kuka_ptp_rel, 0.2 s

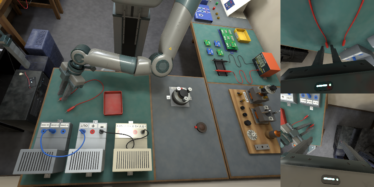R joints 31 80 -28 125 -95 97 -140, 422 -473 233, 0 0 -100, 0 -100 0, 128. L joints 44 -11 -89 87 -163 70 49, 455 -336 28, 39 -47 -79, 77 64 0, 27. Torso joints 801. Base. Camera 757 -42 722, -43 13 -89, 1 99 14

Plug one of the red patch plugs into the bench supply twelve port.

L: PTP_REL {A1 -0.33, A2 -0.04, A3 -0.19, A4 -0.56, A5 -0.32, A6 -0.55, A7 0.00}
